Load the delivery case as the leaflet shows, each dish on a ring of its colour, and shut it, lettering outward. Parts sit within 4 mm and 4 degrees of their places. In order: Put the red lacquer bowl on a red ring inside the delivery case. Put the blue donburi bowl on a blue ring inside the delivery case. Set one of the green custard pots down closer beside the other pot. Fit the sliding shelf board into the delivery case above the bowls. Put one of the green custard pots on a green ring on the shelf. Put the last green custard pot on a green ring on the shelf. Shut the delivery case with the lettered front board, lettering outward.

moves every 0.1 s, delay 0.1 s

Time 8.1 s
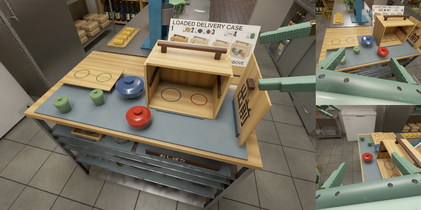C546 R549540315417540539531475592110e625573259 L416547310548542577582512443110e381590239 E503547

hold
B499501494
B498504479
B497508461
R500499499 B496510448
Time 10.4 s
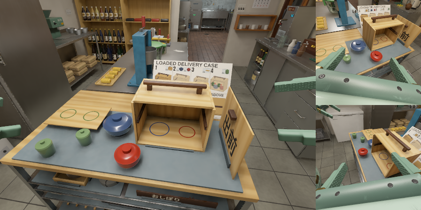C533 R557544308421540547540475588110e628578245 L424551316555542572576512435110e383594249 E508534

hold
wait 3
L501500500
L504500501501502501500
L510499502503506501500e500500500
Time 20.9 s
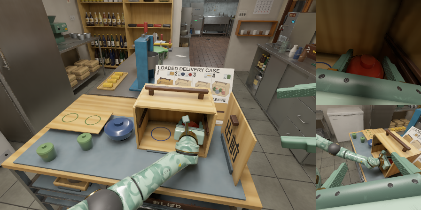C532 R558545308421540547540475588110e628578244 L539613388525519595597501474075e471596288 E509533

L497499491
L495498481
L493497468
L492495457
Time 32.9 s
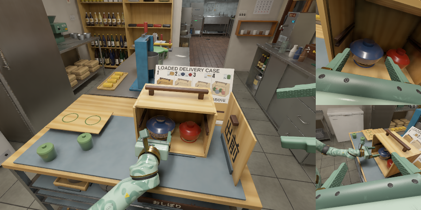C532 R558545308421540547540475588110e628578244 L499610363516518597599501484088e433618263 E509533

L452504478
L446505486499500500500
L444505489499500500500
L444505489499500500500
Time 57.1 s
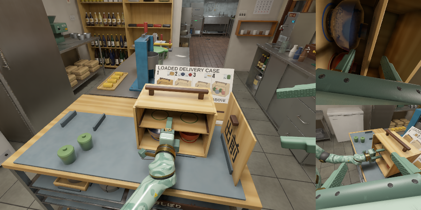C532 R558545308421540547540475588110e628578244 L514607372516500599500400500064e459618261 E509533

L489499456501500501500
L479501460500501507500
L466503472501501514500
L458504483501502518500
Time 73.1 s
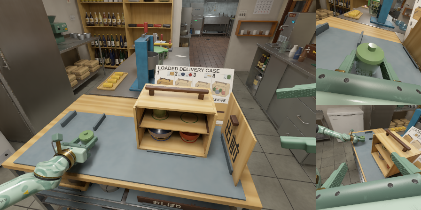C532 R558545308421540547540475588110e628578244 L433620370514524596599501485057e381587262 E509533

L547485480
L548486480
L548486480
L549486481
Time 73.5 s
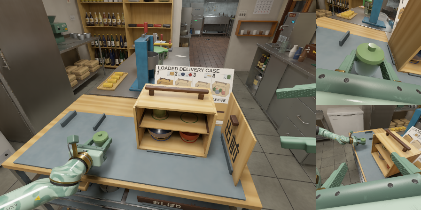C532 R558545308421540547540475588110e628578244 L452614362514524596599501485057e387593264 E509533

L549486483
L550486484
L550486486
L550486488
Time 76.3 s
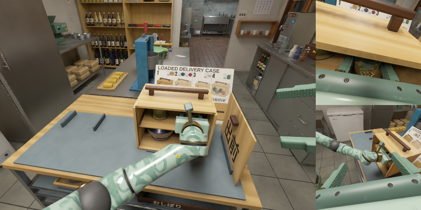C532 R558545308422540547540475588110e628578244 L535596384515524596599500485057e465592294 E509533

L503505520
L501504509
L500501502500500501500
L499501500
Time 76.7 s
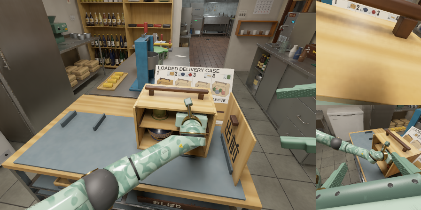C532 R558545308421540547540475588110e628578244 L536598390515524596599501485057e468588297 E509533

L499501500500500500500
hold
L500499500
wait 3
R500499499500500500460 L499499499500500500525
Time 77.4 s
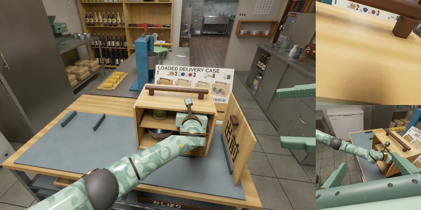C532 R558545308421540547540475588110e628578244 L536597390515524596599501485057e468588296 E509533

R500499499500500500460
R500500500500500500460
R499500500500500500464 L500500500
hold
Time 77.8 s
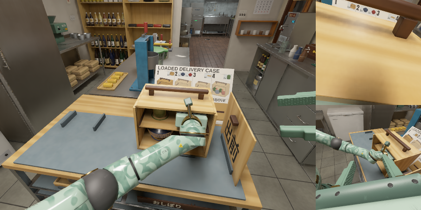C532 R558545308421540547540475588048e628578244 L536597390515524596599501485082e468588296 E509533

hold
L500499499
R501501502499503500500 L498499491
R503503506498506500500 L496498480
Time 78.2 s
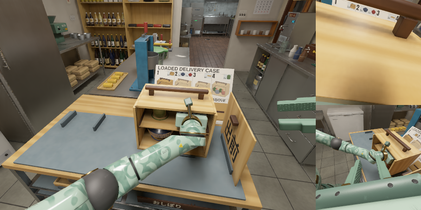C532 R558545309423541549542476587036e628578244 L536597387515524596599501485082e467589296 E509533

R505506510496510500500 L494497466
R507508513495514500500 L493496455
R508509515495517500500 L491496448
R508510516494517500500 L490496446
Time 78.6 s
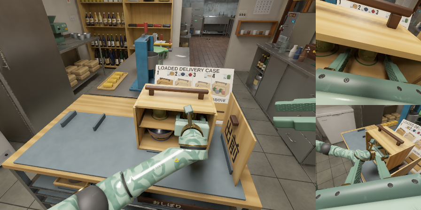C532 R561549314434544560559482579036e628577243 L533596369515524596599501484082e461600289 E509533

R508510517494517501500 L484498448499500500500
R509510517494518501500 L476499454498500501500
R509510516494518500500 L464501467495501502500
R509510515494517500500 L453502481493503502500
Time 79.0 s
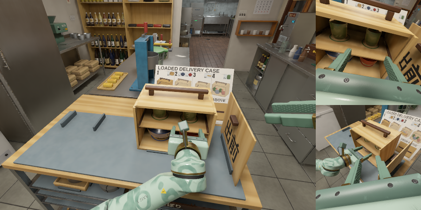C532 R564553321447549570575488565036e629575244 L524596353516527595599502483082e453611278 E509533

R509510516494517500500 L446504491491503502500
R509510516494518500500 L444504494490503502500
R509511515494518500500 L444504494490503503500
R509511514494517500500 L445503494491504503500
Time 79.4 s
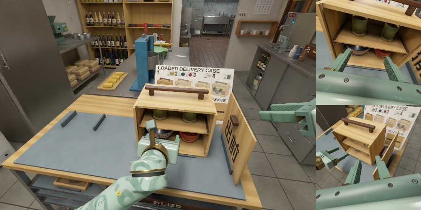C532 R568557327466555576589494545036e628573248 L502598350520540589598502478082e435613274 E509533

R509510515494517500500 L445504495491504503500
R508510515494517500500 L445504495490503503500
R509511515493517500500 L444504494490503503500
R509511514493517500500e496486516 L444504494490504503500
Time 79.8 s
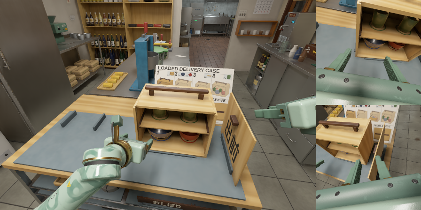C532 R572563335486563576598498520036e626570255 L476600347523554581596502472082e415610271 E509533

R509510513494518500500e497482515 L444504494490504503500
R509510513494518500500e499477514 L444504494490503503500
R508509513494516500500e499473513 L447504494491503502500
R509509512495515500500e499471512 L449503494491503502500e454467480
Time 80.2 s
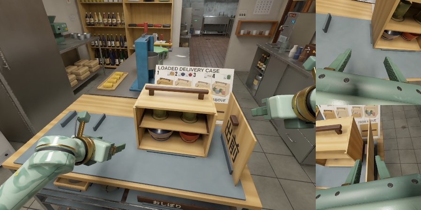C532 R576567340503569572600498498036e626561261 L456601345525564573594501467082e392599264 E509533

R507507508496512500500e498476509 L459502495493503502500e467471484
R505505506497509500500e498483507 L470502496495502502500e477479488
R503502503498505500500 L484500498497501501500
R501501501
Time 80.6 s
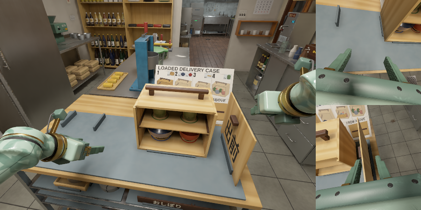C532 R578569343512572568599498484036e625553264 L443602343526570567593500464082e381589258 E509533

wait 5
R500499499
hold
hold
hold
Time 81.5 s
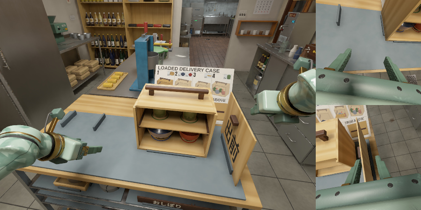C532 R578569343513572568599498484036e625553264 L443602343525570567593500464082e381589259 E509533

B501501500
B505503500
B511506500
L499501501 B517508500
B521510500
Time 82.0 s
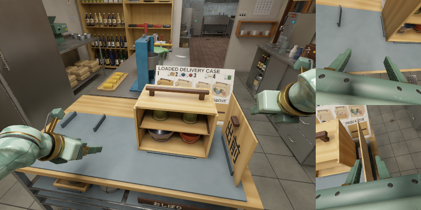C532 R578569343512572568599498484036e624553265 L443602343525570567593500464082e381589260 E509533

B523511500
B521511500
B516509500
B510505500
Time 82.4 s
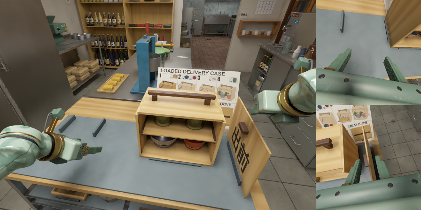C532 R578569343513573568599498484036e625553264 L443602343525570566593500464082e381589259 E509533

hold
hold
hold
hold
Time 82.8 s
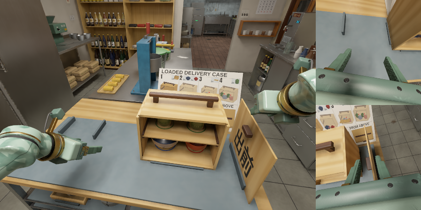C532 R578569343513572568599498484036e625553264 L443602343525570567593500464082e381589259 E509533

hold
hold
hold
R502507504
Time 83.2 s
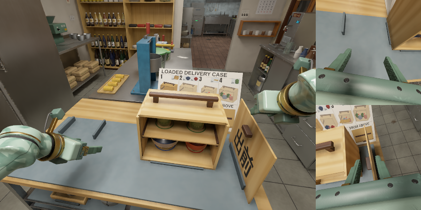C532 R578569343513572568599498484036e625553264 L443602343525570567593500464082e381589258 E509533

R503516509
R504522511e499509499
R504522510e500506499
R503519508500500500500e500504499
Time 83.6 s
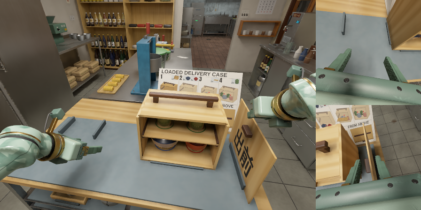C532 R579577347513573568599498484036e624556263 L443602343525570567593500464082e381589258 E509533

R501515505e500504499
R500508502
hold
hold
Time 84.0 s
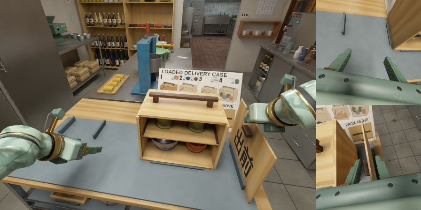C532 R580581348512573568599498484036e624557263 L443602343525570567593500464082e381589258 E509533

R500499500
R500499500500500500464
hold
hold
hold
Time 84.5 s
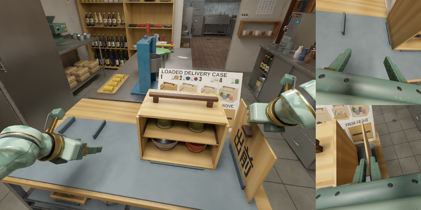C532 R580581348512573568599498484004e624557263 L443602343525570567593500464082e381589258 E509533

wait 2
R500498499
R500489499e501490501
R499477500e502479502
R499464500500499500500e501468503
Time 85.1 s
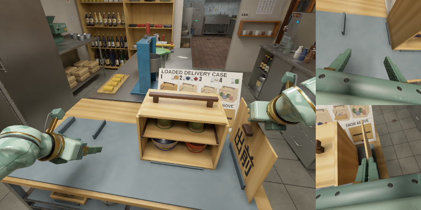C532 R579577348512573567599498484004e625553264 L443602343525570567593500464082e381589258 E509533

R498455499500498500500e500468503
R498448499501495500500e500471501
R498445499501491500500
R498444499500489500500
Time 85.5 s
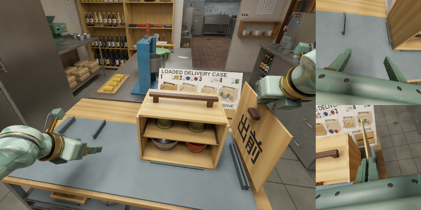C532 R579557348507573568600498492004e625541264 L443602343525570567593500464082e381589258 E509533

R498444499500489500500
R498444499501489500500
R498444499501489500500
R497444499500489500500
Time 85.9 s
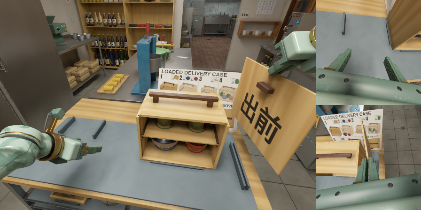C532 R578534348496573568600498508004e622530265 L443602343525570567593500464082e381589258 E509533

R496444499500488500500
R490449500501486500500
R485454500501484500500
R479464500500482500500
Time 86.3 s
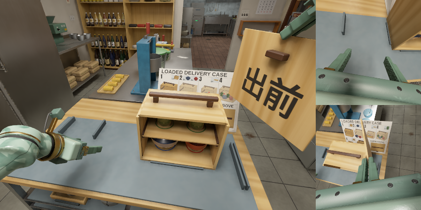C532 R574513348483574565596498528004e616519268 L443602343525570567593500464082e381589258 E509533

R475474500500481500500
R472484500501482500500
R470491500500482501500
R468496500500481500500
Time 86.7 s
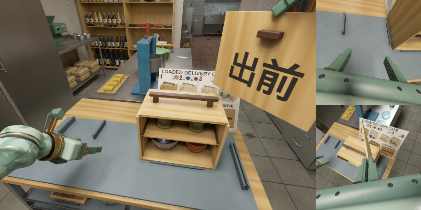C532 R563505348466574558585499552004e609514272 L443602343525570567593500464082e381589258 E509533

R467501500500481500500
R466504500500481500500
R465507500499481500500
R465508500500482500500
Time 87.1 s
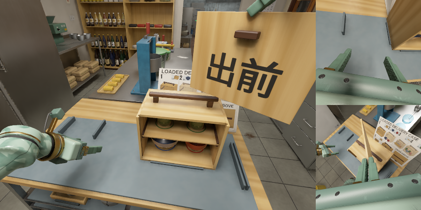C532 R549507349451574546567499574004e603514277 L443602343525570567593500464082e381589258 E509533

R465508499500482500500
R465508499500481500500
R466508499499481500500
R466509499499482500500
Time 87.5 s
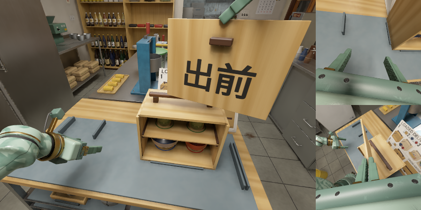C532 R533511349439574528542500591004e594515283 L443602343525570567593500464082e381589258 E509533

R466509499500482500500
R467510499500482500500
R471512499500484500500
R481514499500489500500
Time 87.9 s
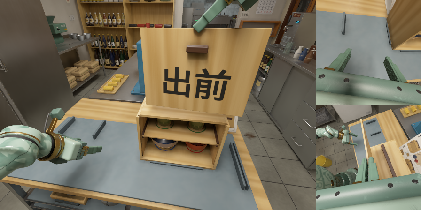C532 R521515349435574514521500598004e583515287 L443602343525570567593500464082e381589258 E509533

R490516499500494500500
R497511499
R500505499
hold
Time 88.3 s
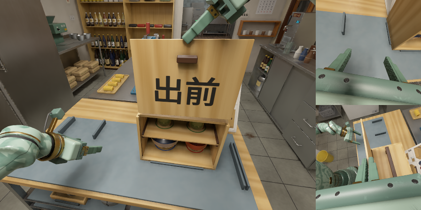C532 R518520349434574510516500599004e582518289 L443602343525570567593500464082e381589258 E509533

hold
R500503501
R500507503
R500508503
R500506501
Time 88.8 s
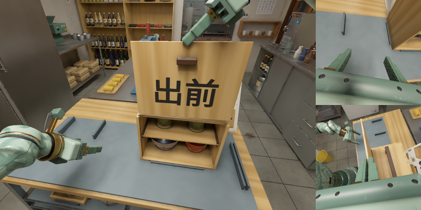C532 R518522349434574510516500599004e582519289 L443602343525570567593500464082e381589258 E509533

R500505499
R500504499
R500502499
hold
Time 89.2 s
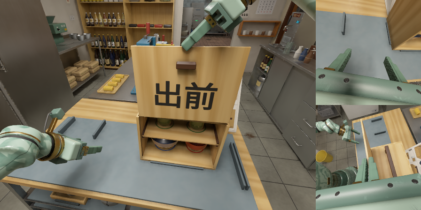C532 R518524350434574510516500599004e583521289 L443602343525570567593500464082e381589258 E509533

hold
R499500499
R497501500
R497503500
R499504499
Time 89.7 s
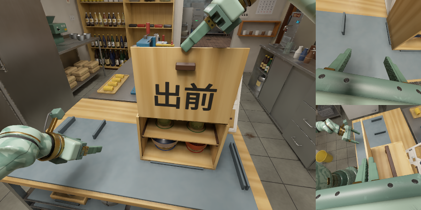C532 R517525350434574510516500599004e583521290 L443602343525570567593500464082e381589258 E509533

R501503499500500501500
hold
hold
hold
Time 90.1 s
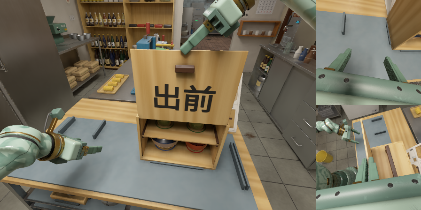C532 R517526350434574510516501599004e584522290 L443602343525570567593500464082e381589258 E509533

R500500499
R501507499500500501500
R503515499500500502500
R504524499500500502500
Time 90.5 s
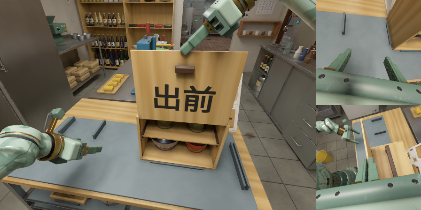C532 R518528350433574510516500599004e586525290 L443602343525570567593500464082e381589259 E509533

R504530499
R502537499500500501500
R501541499
R500544499
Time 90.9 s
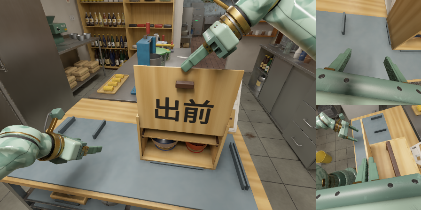C532 R519542350432572511516500599004e592537290 L443602343525570567593500464082e381589258 E509533

R501543500
R500544500
R501543500
R500542499
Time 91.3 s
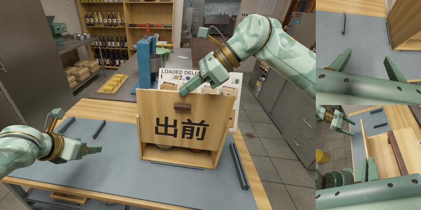C532 R519561350431572511516501599004e596548289 L443602343525570567593500464082e381589258 E509533

R500539499
R500530499
R501521499
R500513499
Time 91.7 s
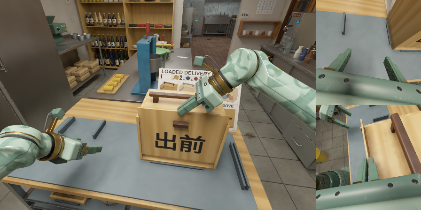C532 R519575349431572510516501599004e597556287 L443602343525570567593500464082e381589258 E509533

R500508500
hold
R500501499
hold
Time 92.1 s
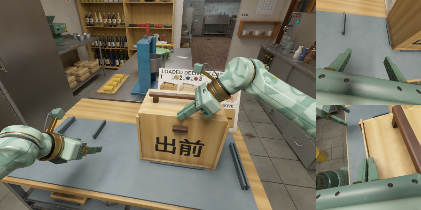C532 R519578350431572510516501599004e597557287 L443602343525570567593500464082e381589259 E509533

hold
R500499500500500500500
hold
hold
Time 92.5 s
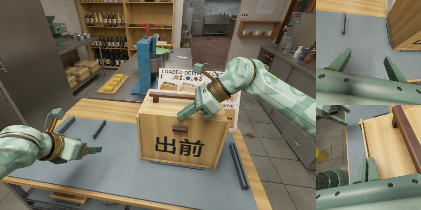C532 R519578350431572510516501599004e597557287 L443602343525570567593500464082e381589258 E509533

hold
R500500499500500500540
R500500499500500500540
R500500499500500500538
hold
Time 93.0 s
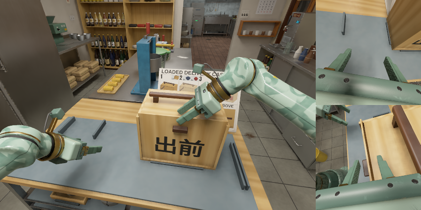C532 R519578349431572510516501599050e597557287 L443602343525570567593500464082e381589258 E509533

R500499500
R504493499
R508485497
R516479491500503499500
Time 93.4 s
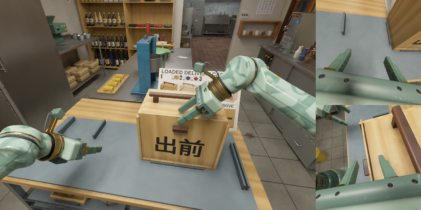C532 R520576349431572510516501599050e598556287 L443602343525570567593500464082e381589258 E509533

R523475485500507499500
R529477477500512500500
R531484471500515501500
R530489469500516501500
